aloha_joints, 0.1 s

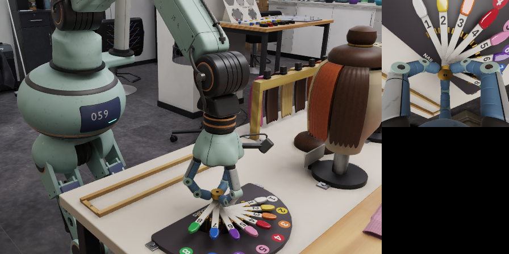R joints 11 56 66 2 50 64, 601 -124 42, -1 0 -100, 22 -97 -1, 21, tips 0 -19 132, 16 8 132, -15 8 132. Torso joints 274. Base. Camera 995 -644 448, -62 70 -36, 75 67 1
[0.196, 0.984, 1.155, 0.039, 0.873, 1.125, 0.14, 0.000, -0.019, 0.132, 0.016, 0.008, 0.132, -0.015, 0.008, 0.132, 0.274, 0.000, 0.000, 0.000]

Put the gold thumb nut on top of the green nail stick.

[0.197, 0.985, 1.157, 0.043, 0.868, 1.585, 0.04, 0.000, -0.017, 0.131, 0.010, 0.006, 0.128, -0.010, 0.007, 0.129, 0.274, 0.000, 0.000, 0.000]
